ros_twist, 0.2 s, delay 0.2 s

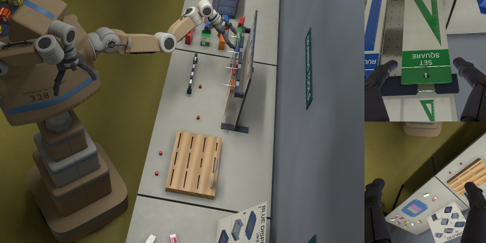R 253 49 537, 9 0 -100, 0 100 0, 126, tips 0 -74 146, 0 74 147. L 132 929 248, 47 53 -70, -75 66 1, 91, tips 0 54 146, 0 -53 146. Base. Camera 1239 -230 1729, -45 36 -82, 54 84 7

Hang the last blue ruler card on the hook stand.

right_twist: {linear: {x: 0.000, y: 0.000, z: 0.000}, angular: {x: 0.00, y: 0.00, z: 0.00}}
right_gripper: {position: 0.126}
right_thumb: {thumb_x: 0.000, thumb_y: 0.000, thumb_z: 0.000}
right_index: {index_x: 0.000, index_y: 0.000, index_z: 0.000}
left_twist: {linear: {x: -0.032, y: -0.148, z: -0.001}, angular: {x: 0.00, y: 0.00, z: 0.00}}
left_gripper: {position: 0.064}
left_thumb: {thumb_x: 0.000, thumb_y: 0.000, thumb_z: 0.000}
left_index: {index_x: 0.000, index_y: 0.000, index_z: 0.000}
cmd_vel: {linear: {x: 0.000, y: 0.000}, angular: {z: 0.00}}
